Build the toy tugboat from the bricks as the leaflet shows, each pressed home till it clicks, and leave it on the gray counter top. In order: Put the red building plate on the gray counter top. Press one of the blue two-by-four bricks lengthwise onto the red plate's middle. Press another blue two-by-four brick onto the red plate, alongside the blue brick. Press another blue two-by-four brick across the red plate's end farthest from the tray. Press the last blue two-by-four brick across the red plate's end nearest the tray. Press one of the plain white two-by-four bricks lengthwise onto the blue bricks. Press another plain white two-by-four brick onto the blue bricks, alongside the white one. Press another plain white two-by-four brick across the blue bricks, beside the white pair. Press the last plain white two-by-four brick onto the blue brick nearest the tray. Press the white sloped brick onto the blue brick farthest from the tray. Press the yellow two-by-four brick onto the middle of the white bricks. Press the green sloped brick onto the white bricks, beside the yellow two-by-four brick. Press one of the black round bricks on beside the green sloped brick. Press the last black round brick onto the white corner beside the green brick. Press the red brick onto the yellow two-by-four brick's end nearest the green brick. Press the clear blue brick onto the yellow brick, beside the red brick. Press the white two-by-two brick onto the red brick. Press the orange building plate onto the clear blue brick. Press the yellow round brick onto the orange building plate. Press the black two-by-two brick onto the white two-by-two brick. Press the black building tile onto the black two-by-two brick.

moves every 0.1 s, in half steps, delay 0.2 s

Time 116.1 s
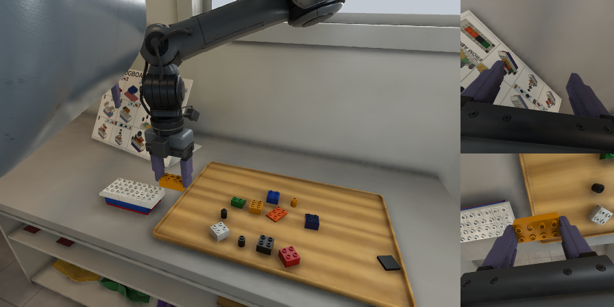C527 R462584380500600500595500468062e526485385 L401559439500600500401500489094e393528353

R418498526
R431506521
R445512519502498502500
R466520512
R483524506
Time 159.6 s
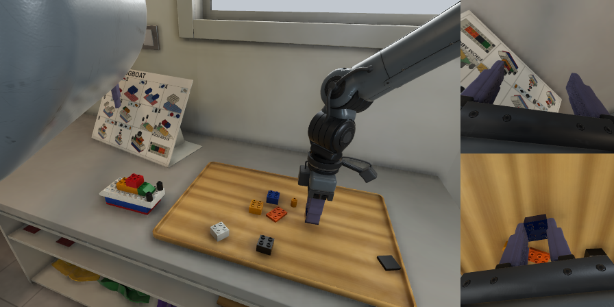C527 R546595369500600500477500403030e588479328 L401559439500600500401500489094e393528353

R399476519
R395484521500502500500
R395484519
R397484519498502502500
R395486521
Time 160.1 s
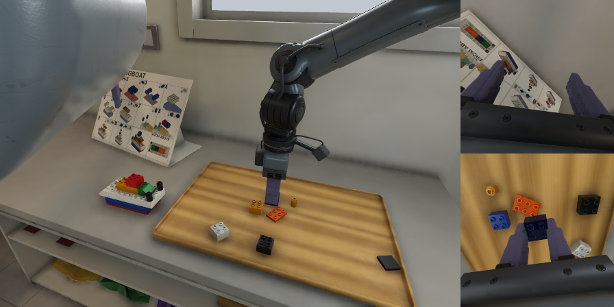C527 R521589373501600500475501403030e579481348 L401559439500600500401500489094e393528353

R397486519500502500500
R397484519
R397484521500502500500e414504576
R397486521e409502569
R395484521500502500500e410506559
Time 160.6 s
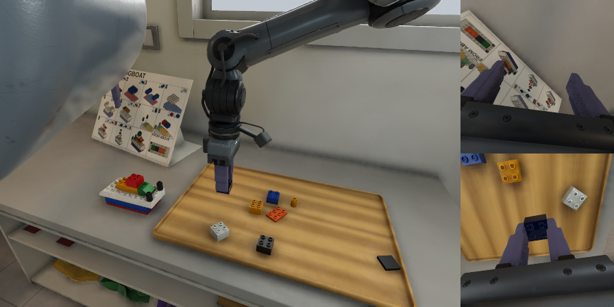C527 R492585378500600500474500404030e558485370 L401559439500600500401500489094e393528353

R395484519e407500553
R397486519500502500500e395480551
R397484521500504500500e394476543
R397484521e401492530
R399486519e402492522
